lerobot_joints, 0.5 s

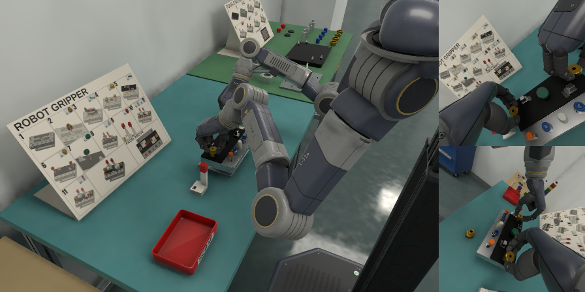R joints -4 27 3 82 36 -101 -75, 473 -82 102, 0 0 -100, 8 100 0, 16, tips 14 32 124, 24 63 125, 6 63 125, -10 43 56, -22 42 51. L joints 41 34 -85 103 6 -80 51, 472 78 103, 0 -1 -100, -100 2 0, 16, tips 15 -31 124, 23 -62 125, 6 -63 125, -10 -43 56, -22 -42 51. Torso joints 674. Base. Camera 125 748 701, 35 -71 -62, -90 -44 1
{"right_j1.pos": -4.1, "right_j2.pos": 26.8, "right_j3.pos": 3.1, "right_j4.pos": 81.6, "right_j5.pos": 36.1, "right_j6.pos": -101.2, "right_j7.pos": -74.7, "right_grip.pos": 17, "right_thumb_x.pos": 14.0, "right_thumb_y.pos": 31.7, "right_thumb_z.pos": 123.9, "right_index_x.pos": 23.7, "right_index_y.pos": 63.4, "right_index_z.pos": 125.2, "right_middle_x.pos": 6.3, "right_middle_y.pos": 62.7, "right_middle_z.pos": 124.8, "right_ring_x.pos": -10.1, "right_ring_y.pos": 43.3, "right_ring_z.pos": 55.6, "right_little_x.pos": -21.9, "right_little_y.pos": 41.9, "right_little_z.pos": 50.5, "left_j1.pos": 40.7, "left_j2.pos": 33.6, "left_j3.pos": -85.1, "left_j4.pos": 103.5, "left_j5.pos": 6.3, "left_j6.pos": -79.8, "left_j7.pos": 50.7, "left_grip.pos": 17, "left_thumb_x.pos": 14.7, "left_thumb_y.pos": -31.0, "left_thumb_z.pos": 124.1, "left_index_x.pos": 23.4, "left_index_y.pos": -62.1, "left_index_z.pos": 125.2, "left_middle_x.pos": 5.9, "left_middle_y.pos": -62.8, "left_middle_z.pos": 124.6, "left_ring_x.pos": -10.1, "left_ring_y.pos": -42.7, "left_ring_z.pos": 55.9, "left_little_x.pos": -21.9, "left_little_y.pos": -41.7, "left_little_z.pos": 51.1, "t1.pos": 673.7, "forward.pos": 0.0, "left.pos": 0.0, "turn_left.pos": 0.0}

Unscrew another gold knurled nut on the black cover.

{"right_j1.pos": -2.0, "right_j2.pos": 37.6, "right_j3.pos": -3.5, "right_j4.pos": 65.6, "right_j5.pos": 39.8, "right_j6.pos": -113.4, "right_j7.pos": -99.6, "right_grip.pos": 3, "right_thumb_x.pos": 13.8, "right_thumb_y.pos": 30.8, "right_thumb_z.pos": 123.9, "right_index_x.pos": 23.8, "right_index_y.pos": 64.4, "right_index_z.pos": 125.2, "right_middle_x.pos": 6.3, "right_middle_y.pos": 63.9, "right_middle_z.pos": 124.9, "right_ring_x.pos": -10.2, "right_ring_y.pos": 43.6, "right_ring_z.pos": 55.5, "right_little_x.pos": -21.5, "right_little_y.pos": 41.9, "right_little_z.pos": 50.5, "left_j1.pos": 19.5, "left_j2.pos": 32.6, "left_j3.pos": -71.9, "left_j4.pos": 96.2, "left_j5.pos": -6.3, "left_j6.pos": -101.4, "left_j7.pos": 80.7, "left_grip.pos": 3, "left_thumb_x.pos": 15.0, "left_thumb_y.pos": -31.0, "left_thumb_z.pos": 124.1, "left_index_x.pos": 23.5, "left_index_y.pos": -62.8, "left_index_z.pos": 125.1, "left_middle_x.pos": 5.8, "left_middle_y.pos": -63.9, "left_middle_z.pos": 124.5, "left_ring_x.pos": -10.6, "left_ring_y.pos": -42.2, "left_ring_z.pos": 56.3, "left_little_x.pos": -21.5, "left_little_y.pos": -41.7, "left_little_z.pos": 51.2, "t1.pos": 673.1, "forward.pos": -0.2, "left.pos": -0.1, "turn_left.pos": 0.0}
